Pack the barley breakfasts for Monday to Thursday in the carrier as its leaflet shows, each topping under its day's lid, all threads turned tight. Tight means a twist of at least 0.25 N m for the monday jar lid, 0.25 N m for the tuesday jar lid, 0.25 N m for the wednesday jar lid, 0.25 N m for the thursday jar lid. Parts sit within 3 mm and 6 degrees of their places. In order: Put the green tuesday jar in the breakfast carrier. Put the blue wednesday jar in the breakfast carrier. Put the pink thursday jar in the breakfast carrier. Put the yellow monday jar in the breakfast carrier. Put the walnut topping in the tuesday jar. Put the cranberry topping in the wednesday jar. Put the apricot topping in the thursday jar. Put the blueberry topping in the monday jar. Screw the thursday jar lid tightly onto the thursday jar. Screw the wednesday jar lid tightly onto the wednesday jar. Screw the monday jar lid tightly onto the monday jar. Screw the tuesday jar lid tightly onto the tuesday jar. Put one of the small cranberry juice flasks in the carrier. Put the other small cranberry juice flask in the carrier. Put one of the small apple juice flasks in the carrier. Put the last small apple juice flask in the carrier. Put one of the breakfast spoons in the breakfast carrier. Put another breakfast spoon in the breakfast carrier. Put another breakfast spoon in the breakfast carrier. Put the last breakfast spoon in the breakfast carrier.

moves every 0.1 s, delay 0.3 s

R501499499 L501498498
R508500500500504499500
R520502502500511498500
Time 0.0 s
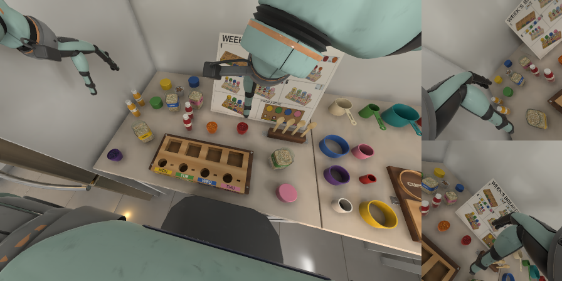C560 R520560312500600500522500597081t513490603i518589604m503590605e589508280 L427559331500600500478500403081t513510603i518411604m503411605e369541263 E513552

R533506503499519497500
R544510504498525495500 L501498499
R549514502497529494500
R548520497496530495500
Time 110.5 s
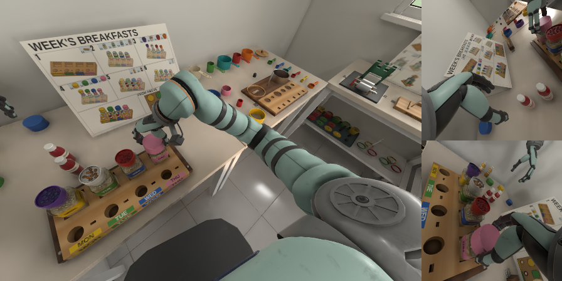C554 R466590307500600500400500509059t511503604i518576605m503574605e549587315 L385569301500600501458501409054t513494605i518428606m504427606e380571225 E475544

R501499500500492500500
R501499499500482500500
R501499499500473500500
R501499500500466500500
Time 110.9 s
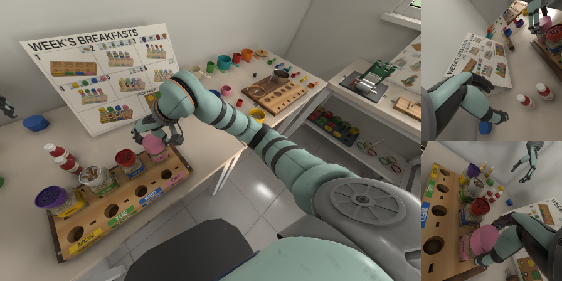C554 R466590307500600500400500507064t512501604i518578605m503578605e549587315 L385569301500600501458501409054t513494605i518428606m504427606e380571225 E475544

R501499500500457500500
R501498499500449500500
R501498499500446500500e480469512
R501498499500446500500
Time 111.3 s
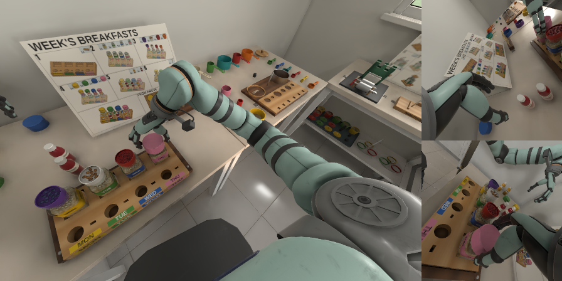C554 R466590307501600501408501462064t512501604i518578605m503578605e549585316 L385569301500600501458501409054t513494605i518428606m504427606e379571225 E475544

R501498499500446500500
R501498500500446500500
R501498499500449500500
R501498499500452500500
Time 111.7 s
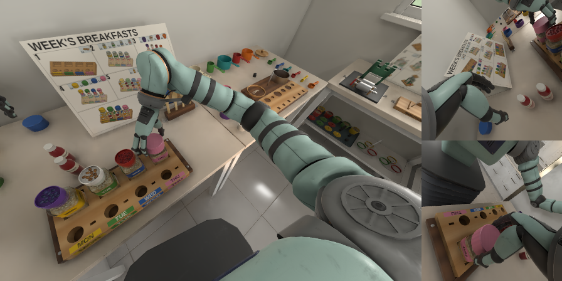C554 R466590307500600501466501406064t512501604i518578605m503578605e541571321 L385569301500600501458501409054t513494605i518428606m504427606e380571225 E475544

R501498499500463501500
R501498499501474501500
R502498500501485500500
R502498499501493500500
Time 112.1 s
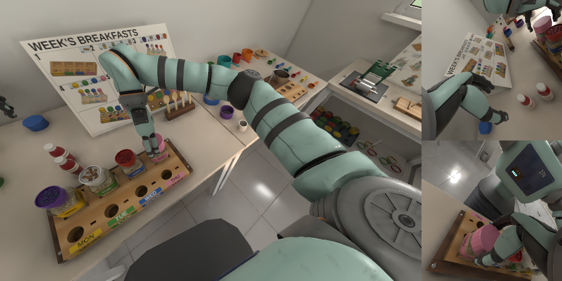C554 R466590307500600500540500408064t512501604i518578605m503578605e527550322 L385569301500600501458501409054t513494605i518428606m504427606e380571225 E475544

R501499499
hold
hold
hold
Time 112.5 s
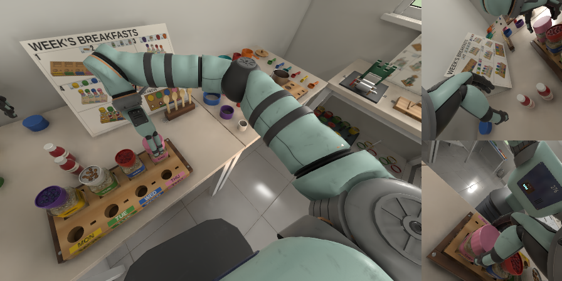C554 R466590307500600501557500418064t512501604i518578605m503578605e522543320 L385569301500600501458501409054t513494605i518428606m504427606e380571225 E475544

Rt500506500i500494500m500494500
Rt500511500i500489500m500489500
Rt500512500i500488500m500488500
Rt500506500i500501500m500489500
Ri500497500m500500499
Rt501513499i500493500m501499499
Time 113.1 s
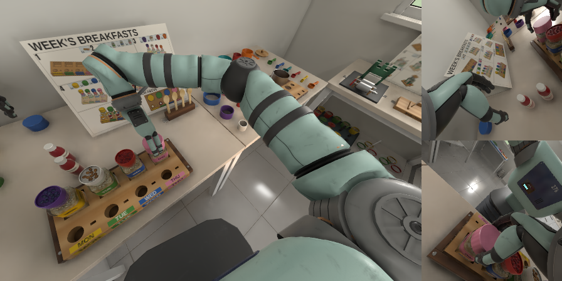C554 R466590307500600501557501418055t512506605i518573605m503573605e522543320 L385569301500600501458501409054t513494605i518428606m504427606e380571225 E475544

Rt501518498i500488499m501497498
Rt501516498m501495499
R502498499500504500500t501517498i499487499m500492499
R502498499500513500500e507515503
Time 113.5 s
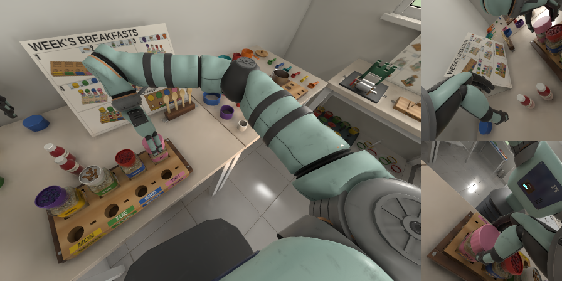C554 R466590307500600501557501418052t512507605i518572605m503572605e522543320 L385569301500600501458501409054t513494605i518428606m504427606e380571225 E475544

R502499499500523500500m500493499
R502499499499530501500
R502498500500537501500
R502499499500543500500
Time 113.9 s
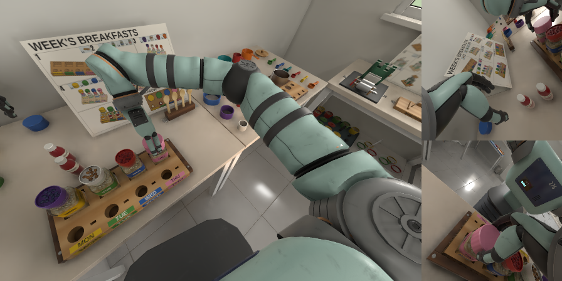C554 R466590307500600501549501413051t512508604i518572605m503571605e524546321 L385569301500600501458501409054t513494605i518428606m504427606e380571225 E475544

R502499499499546500500
R502499500499546501500e525541494
R501498500500542501500
R501498499500534500500
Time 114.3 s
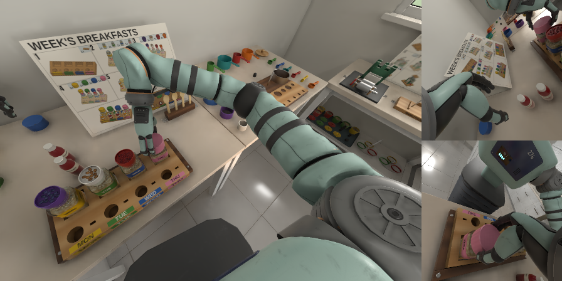C555 R466590307500600501496501400051t512508604i518572605m503571605e534561323 L385569301500600501458501409054t513494605i518428606m504427606e380571224 E475544

R502499499499527500500
R501498500500525501500t504517498
R501498500500526500500
R501499500500525500500t509517499
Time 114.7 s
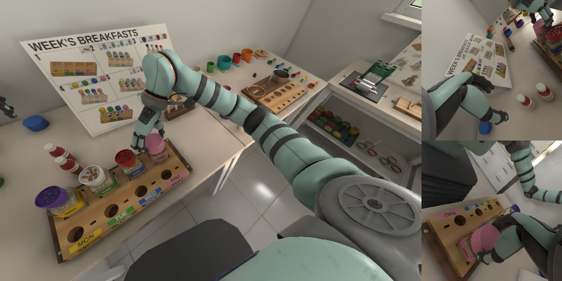C554 R466590307500600501438501422051t511508604i518572605m503571605e544576320 L385569301500600501458501409054t513494605i518428606m504427606e379571225 E475544

R501498500500520500500t512517499
R502498500500513500500t514517499
R502498500500507500500t517517499i496488499m499493499
hold
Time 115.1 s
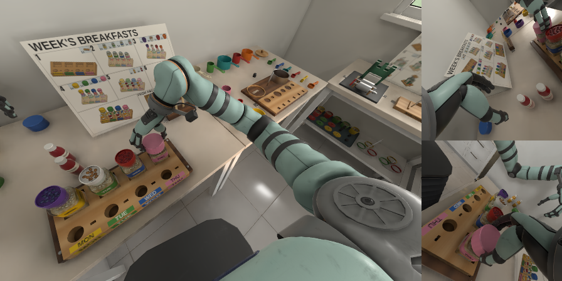C554 R466591307500600501413500450050t505509604i520571605m504572605e548582318 L385569301500600501458501409054t513494605i518428606m504427606e380571225 E475544

R502498498
hold
hold
Rt508508500i498493500m500497500
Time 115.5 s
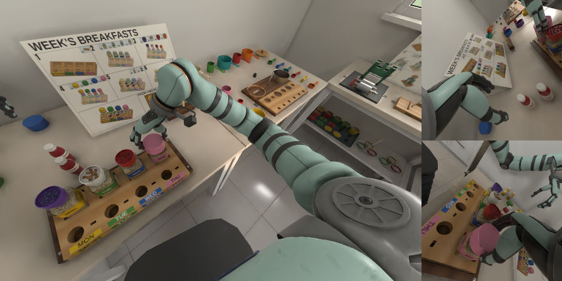C554 R466590307500600500408500460049t506509604i519572605m503570605e549583317 L385569301500600501458501409054t513494605i518428606m504427606e380571224 E475544

Rt499500500i501500500m500501500
Rt500499500i500501500
Rt501498500i500502500m500502500
Rt502498500i500502500m500502500
Rt501497500i500503500m500503500
Rt504493500i499505500m500506500
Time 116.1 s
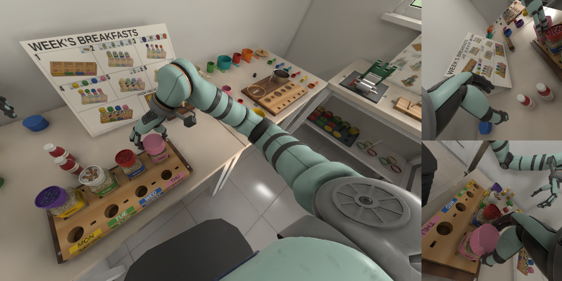C554 R466590307500600500408500461052t504508604i520573605m503571605e549583317 L385569301500600501458501409054t513494605i518428606m504427606e380571224 E475544

Rt505495501i499503500
Rt506497501i499501500m500503500
hold
R501491499
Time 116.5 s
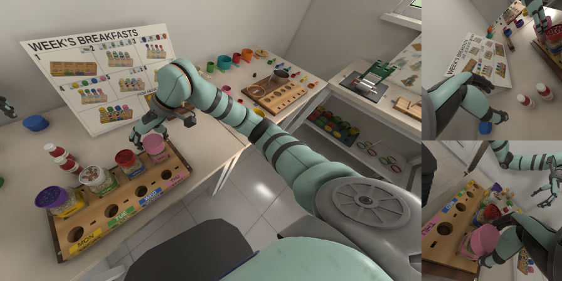C554 R466590307500600500408500461061t507503604i519578606m503576605e549583317 L385569301500600501458501409054t513494605i518428606m504427606e380571225 E475544

R501478499m501500500e493491504
R502463499500501500500t501500500
R501449499500502500500
R501442499500503500500
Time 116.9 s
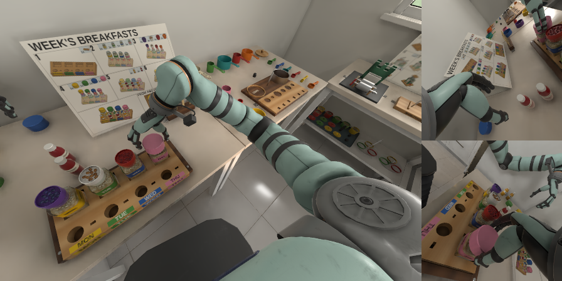C554 R466589307500600500408500461064t511501605i518578605m503578605e549582318 L385569301500600501458501409054t513494605i518428606m504427606e380571225 E475544

R501440499500503500500
R501440499500503500500
R502440499500503501500
R502440499500503501500
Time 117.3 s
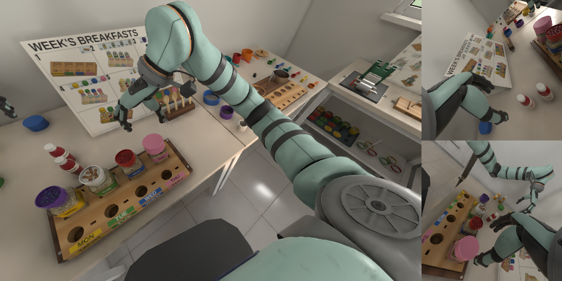C554 R466565307500600500407501464064t512501605i518578605m504578605e543569322 L385569301500600501458501409054t513494605i518428606m504427606e380571225 E475544

R502440499500503500500e488455500
R506441501500503500500e491456497
R512443504500503500500
R522448509500503501500
